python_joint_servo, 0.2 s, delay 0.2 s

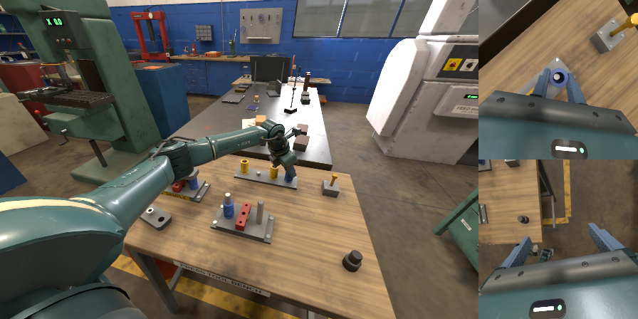R joints 73 72 -47 125 -91 93 28, 418 -280 243, 40 16 -90, 38 -92 0, 110. L joints 73 27 -72 62 -104 63 -8, 664 147 60, 37 -30 -88, -64 -77 0, 32. Torso joints 403. Base. Camera 105 44 488, 71 41 -57, 50 -86 0
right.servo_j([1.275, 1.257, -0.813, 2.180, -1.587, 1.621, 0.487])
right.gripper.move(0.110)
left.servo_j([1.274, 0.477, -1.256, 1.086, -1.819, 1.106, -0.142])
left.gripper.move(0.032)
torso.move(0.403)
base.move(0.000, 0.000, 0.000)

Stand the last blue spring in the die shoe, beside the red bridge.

right.servo_j([1.275, 1.258, -0.813, 2.181, -1.587, 1.621, 0.487])
left.servo_j([1.291, 0.481, -1.253, 1.098, -1.814, 1.126, -0.134])
left.gripper.move(0.023)
